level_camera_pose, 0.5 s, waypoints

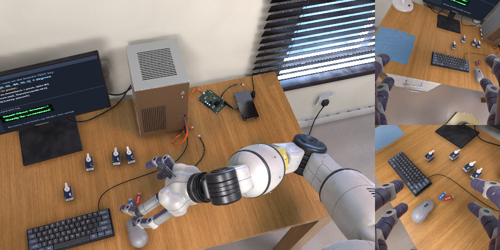R -101 1241 483, -67 71 22, 40 9 91, 144, tips 29 -85 235, 29 85 235, -29 85 235, -29 -84 235. L -490 1099 133, -8 66 75, 90 -29 34, 202, tips 29 117 235, 29 -117 235, -29 -117 234, -29 117 235. Camera 1451, 3 86 51, 100 -3 0
R475810371433571522540509591144t500500500i500500500m500500500r500500500 L378775283492566575590471534202t500500500i500500500m500500500r500500500

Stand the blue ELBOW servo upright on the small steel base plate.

R428830362452574547570501571145i500501500m500501500r500499500 L378774283492565576590471534202
